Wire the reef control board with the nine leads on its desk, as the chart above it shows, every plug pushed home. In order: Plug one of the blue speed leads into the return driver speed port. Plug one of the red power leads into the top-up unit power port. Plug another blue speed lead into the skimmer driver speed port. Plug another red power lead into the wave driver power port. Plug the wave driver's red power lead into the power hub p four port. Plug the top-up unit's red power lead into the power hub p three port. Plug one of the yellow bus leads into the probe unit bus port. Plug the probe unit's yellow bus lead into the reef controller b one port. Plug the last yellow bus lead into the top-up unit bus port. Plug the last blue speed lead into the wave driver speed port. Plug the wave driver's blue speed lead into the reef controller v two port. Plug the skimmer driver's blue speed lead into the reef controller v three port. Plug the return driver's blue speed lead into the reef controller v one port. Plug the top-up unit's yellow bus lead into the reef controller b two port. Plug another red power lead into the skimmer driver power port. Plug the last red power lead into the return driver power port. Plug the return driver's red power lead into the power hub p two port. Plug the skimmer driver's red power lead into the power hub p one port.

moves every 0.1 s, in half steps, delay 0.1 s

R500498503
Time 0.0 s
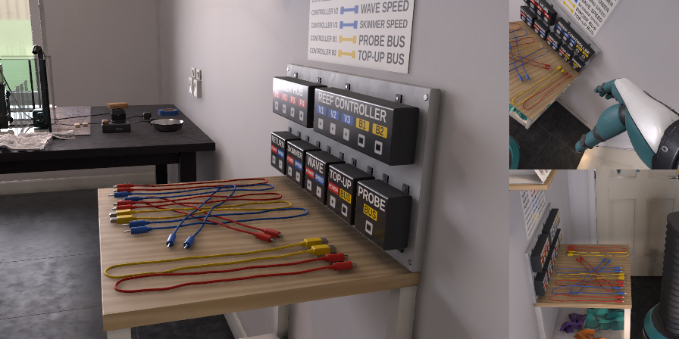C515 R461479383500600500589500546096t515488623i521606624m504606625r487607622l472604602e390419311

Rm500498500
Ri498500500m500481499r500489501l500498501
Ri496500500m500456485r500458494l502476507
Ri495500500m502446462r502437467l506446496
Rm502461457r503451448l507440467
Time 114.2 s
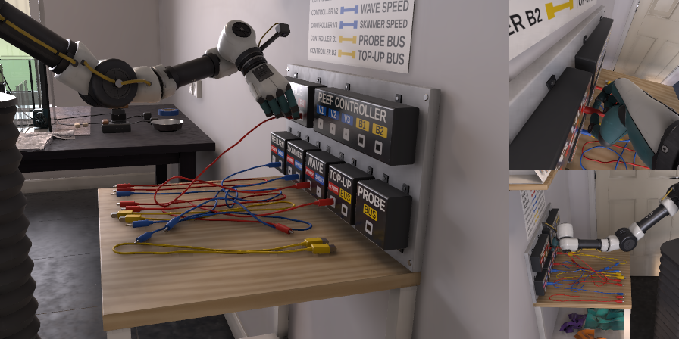C515 R523546527547588511524500403000t515536606i518557609m506545563r489543556l478542551e428526507

R497498500
R497498500
hold
hold
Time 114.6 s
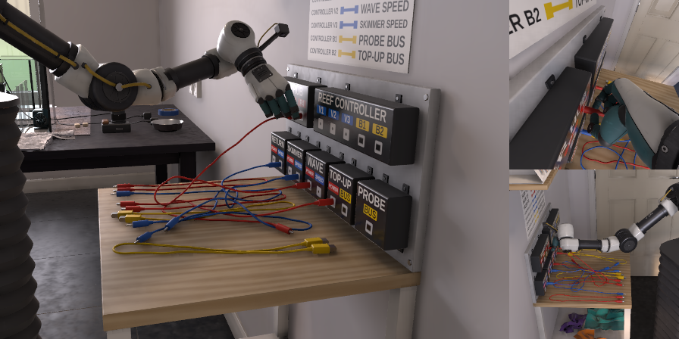C515 R523546527547588512525500403000t515535606i518556609m506545563r489543556l478542551e427527507

Rt503513493i503485492
Rt499500500i500499500
Rt500498500i500502500
Rt500496500i500504500
Rt500491501i499510499m500499503r500499502l500499501
Rt501490501i499510498m500499507r500498505l501498505
Rt502497500i499505499m500498507r500499504l500499503
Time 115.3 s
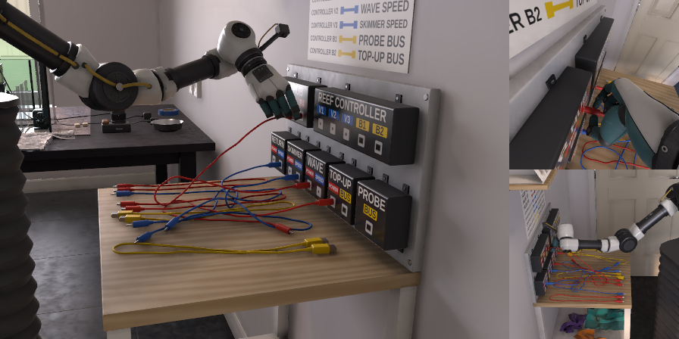C515 R523546527547588512525500403008t515530606i518562609m506545563r490543556l478542551e427527507

Rt502502499m500500506r501497504l501498505
R489484498m500500505r501498504l500500503
R476466495i500499500l500500502
R458454483r500500502l500500502
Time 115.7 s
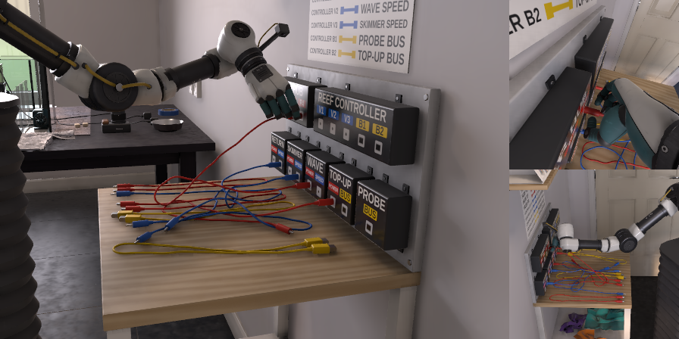C515 R522545527547588512525500403013t517527606i517567608m506543572r490540562l478540557e427528507

R438458469500502500500r499501502l501499502
R433486452501504502500l501499502
R445526438504506502500
R458556429504508502500r500500501
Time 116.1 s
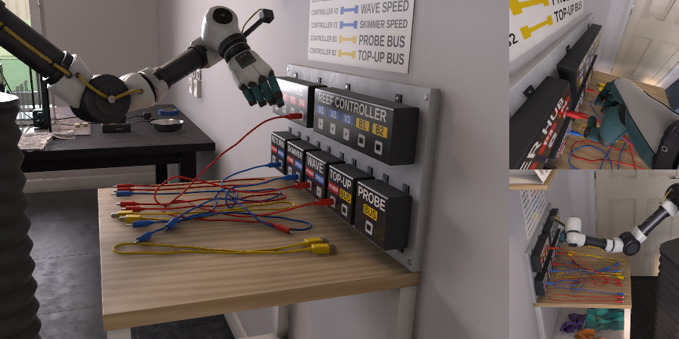C515 R514539523547587512524500403012t517528606i517566608m506543574r490540565l479539559e423534503

R463566428503510500500
R465568432503508500500
R470572432503508500500
R482574434503506500500
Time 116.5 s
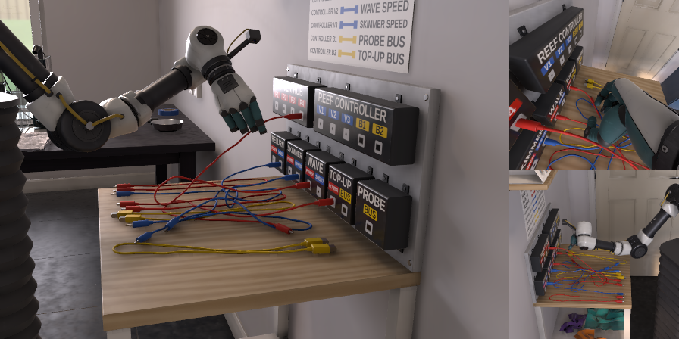C515 R505552507547587512518503402012t517528606i517566608m506543574r490540566l479539560e417545488

R490578435503506500500
R500580438504504502500
R504582440506504501500
R504572448506504501500
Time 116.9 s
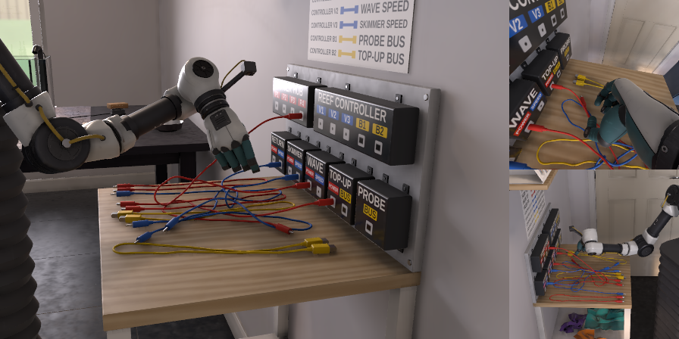C515 R503568494547587512515506401012t517528606i517566608m506543574r490540566l479539560e412551472

R501554457
R500530476503502500500
R497512490
hold
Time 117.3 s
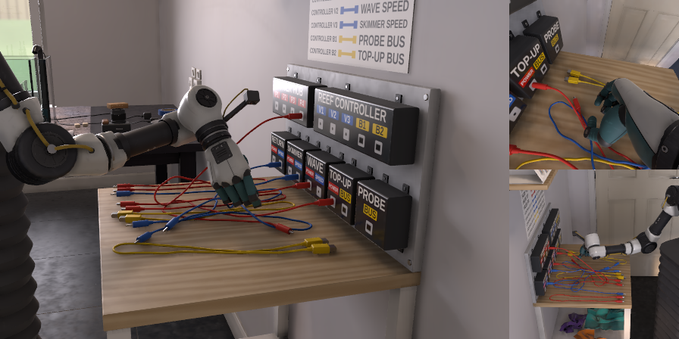C515 R504580485547587514512509401012t517528606i517566608m506543574r490540566l479539560e410551462

hold
hold
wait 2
R500498500
hold
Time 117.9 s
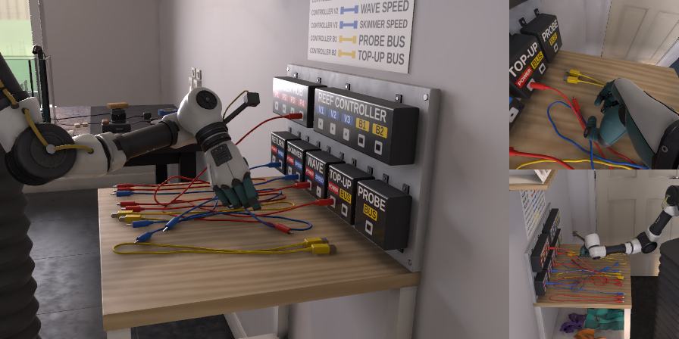C515 R503581485547587514512509401012t517528606i517566608m506543574r490540566l479539560e410551462

hold
hold
R512504499496514501500t500498500i500501500
R523514498493528500500
R532520499490536500500
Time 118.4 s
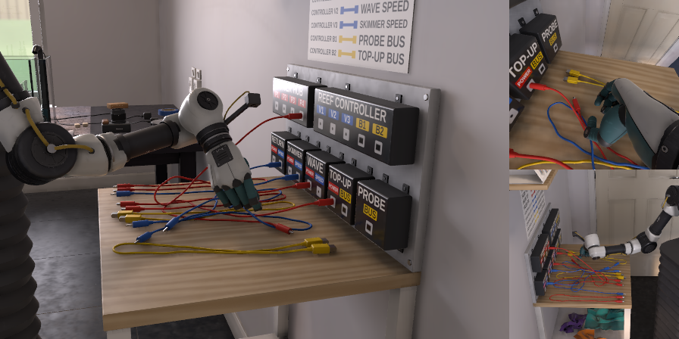C515 R504582485547587512509508401012t517528606i517567608m506543574r490540566l479539560e411551464

R532520499490536500500
R532518499490536500500
R529518496492534499500
R524522495494520499500
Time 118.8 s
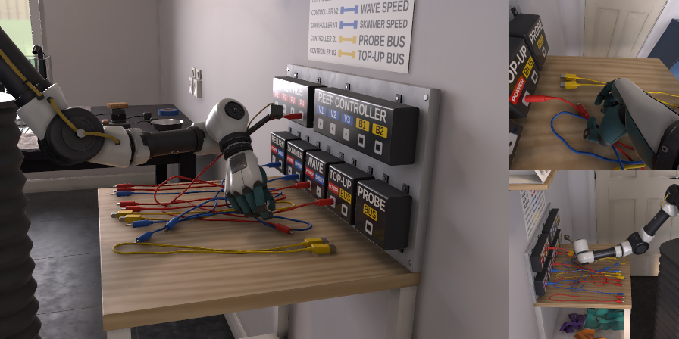C515 R511586484548588494484502401014t517526606i517567608m506543574r490540566l479539560e420545478

R516528495
R509526496500502500500
R503518498t500500501
R499512498
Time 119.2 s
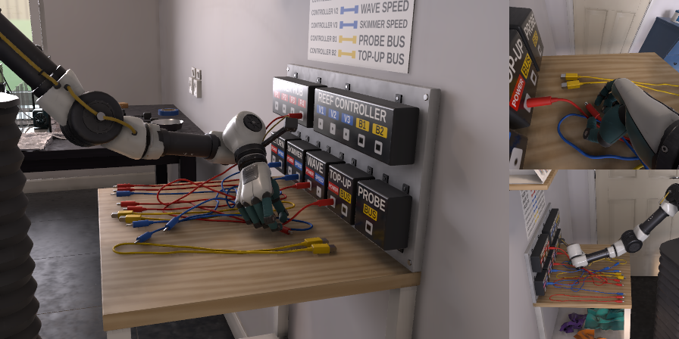C515 R516592482547587487475499403014t517526606i517567608m506543574r490540566l479539560e425540485

R497508500
hold
hold
Rt498499501
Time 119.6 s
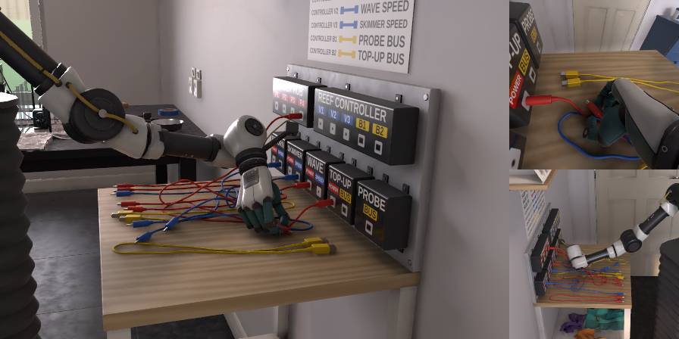C515 R516594482547587487475500403013t518527606i517567608m506543574r490540566l479539560e426539486

hold
Rt498499502
Rt499504501i500495500
hold
Ri501495500
Rt499498501i501495500
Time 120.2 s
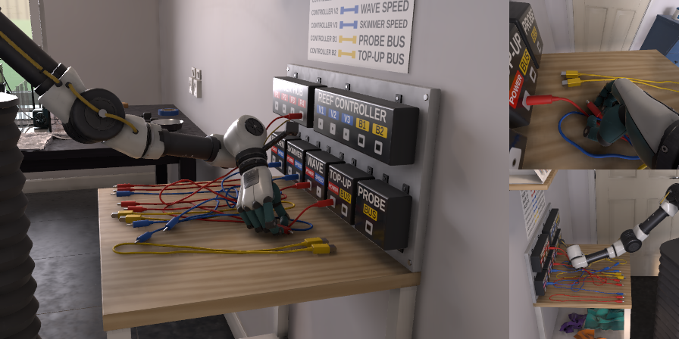C515 R516594483547587488475500403009t518529606i518564608m506543574r490540566l479539560e426539486

Ri501495500
Rt499497501i500495500
R496502498i500495500
Ri501495500
